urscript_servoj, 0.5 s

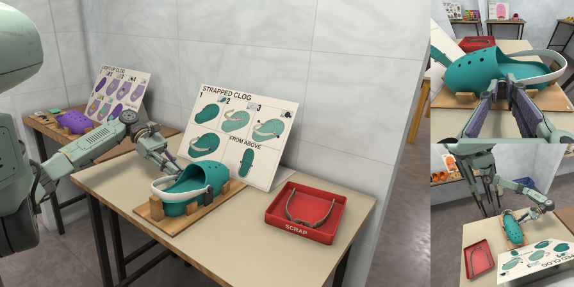R joints -48 68 69 73 52 99 81, 741 -58 75, -34 -84 -42, -93 38 0, 16. Torso joints 607. Base. Camera -21 -414 527, 88 26 -40, 29 -96 1
servoj([-0.8360, 1.1809, 1.2026, 1.2767, 0.9077, 1.7225, 1.4062])
rq_move(221)
set_torso([0.607])
set_base([0.000, 0.000, 0.0000])

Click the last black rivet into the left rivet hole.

servoj([-0.8313, 1.1844, 1.1998, 1.2495, 0.9053, 1.7397, 1.4230])
rq_move(255)
set_base([0.000, 0.000, -0.0010])
